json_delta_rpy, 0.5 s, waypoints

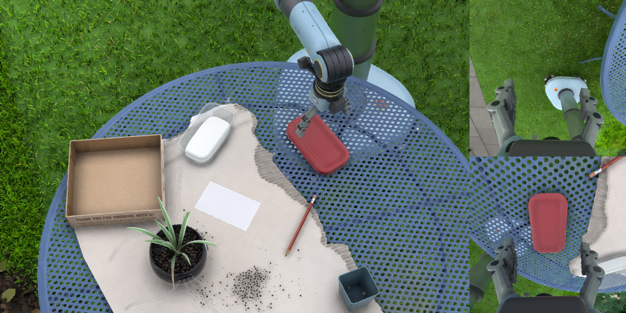R 398 -312 834, -5 -1 -100, 23 -97 0, 104. L 501 241 918, 0 0 -100, 0 -100 0, 104. Camera 1200 -826 2207, -49 18 -85, 36 93 -1

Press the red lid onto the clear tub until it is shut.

{"right": {"position": {"x": 0.1, "y": -0.7, "z": -43.7}, "rotation": {"roll": 0.0, "pitch": -0.1, "yaw": 0.0}}, "left": {"position": {"x": -0.4, "y": 0.3, "z": -43.9}}}
